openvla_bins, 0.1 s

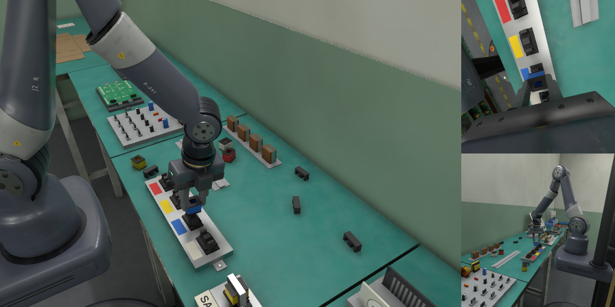R -85 110 791, -14 78 61, 86 -21 46, 33. Base. Camera 618, -5 -82 -58

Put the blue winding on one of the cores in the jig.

127 129 129 128 128 128 0 128 128 128
